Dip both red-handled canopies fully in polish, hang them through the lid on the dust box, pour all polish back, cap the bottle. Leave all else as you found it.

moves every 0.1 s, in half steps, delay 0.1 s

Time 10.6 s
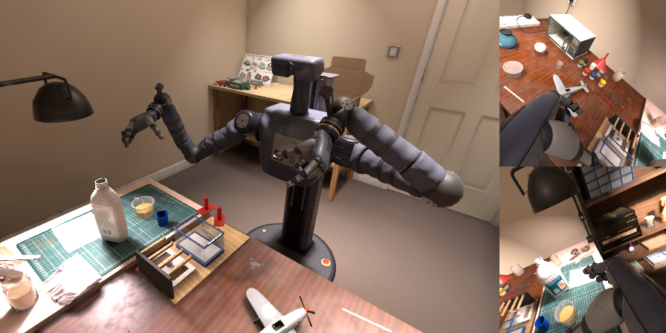C527 R409594479536551422410498456096t515488623i521606624m504606625r487607622l472604602e437643553 L526579399416554499481472594057t515504624i515408626m506456575r490460566l479461560e624586395

L441554456490522499500t500495499i500511500
L435562456488524499500t500498498i500510500
L433564454488526497500t500492499i500504499
L433564454488526497500t500489500i500503500
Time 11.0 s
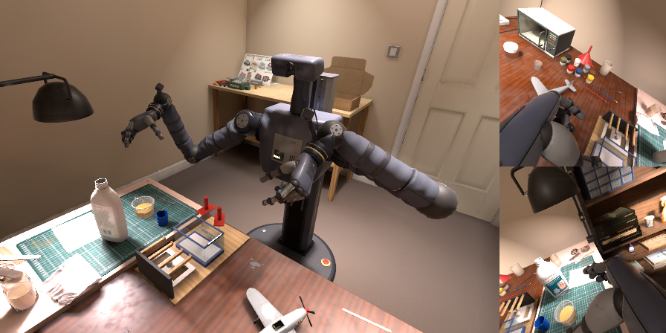C527 R409594479536551422410498456096t515488623i521606624m504606625r487607622l472604602e437643553 L513591390418556510497479598042t515495624i515420626m506456575r490460566l479461560e622594393

L431562453488526499500t500495500i500506499m500500499e475530493
L431562453488526499500i500501500e473526493
L431564455488526497500t500498500i500503500
L431566457486526496500t501486498i501512498m500500498r500500498l500500498
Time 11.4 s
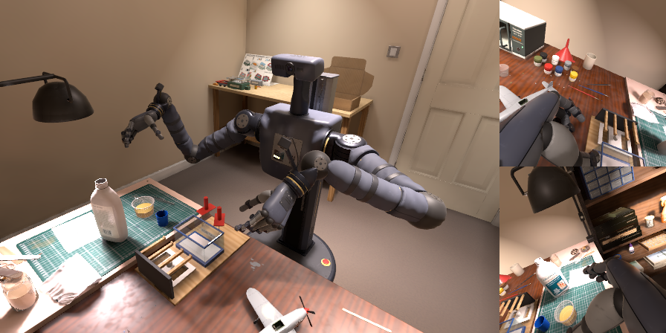C527 R409594479536551422410498457096t515488623i521606624m504606625r487607622l472604602e437643553 L498605380423560521516487598034t515488624i515424625m506456574r490460566l479461560e617601391

L430566461486526498500t500496500i500499500m500500501r500500499l499500500
L430566463488524499500m500500501r500500501l500500501
L433564470488524499500r500500501l500500501
L436562476488524497500
